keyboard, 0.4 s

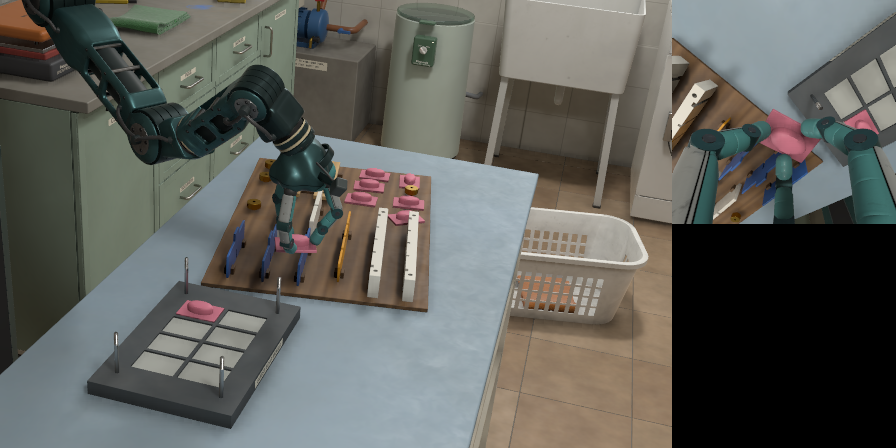R -7 664 1318, 2 100 1, -99 2 -12, 38, tips 0 -25 152, 25 14 153, -25 14 153. Base. Camera 800, 3 44 90, 100 -8 0

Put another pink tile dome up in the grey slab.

> a64 f8 s71 e10 x15
